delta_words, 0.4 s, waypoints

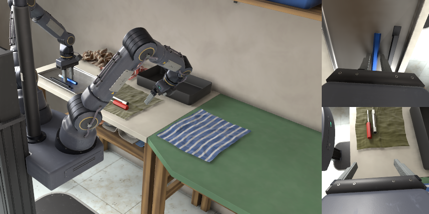R 32 799 1524, -42 84 35, 64 0 77, 110. L -432 903 1873, 0 100 0, -63 0 -77, 29. Base. Camera 919, 3 49 87, 100 -7 0

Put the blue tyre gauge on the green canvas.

R tipaway 0 L right 1 away 1 tipaway 0 close 23 B500500500
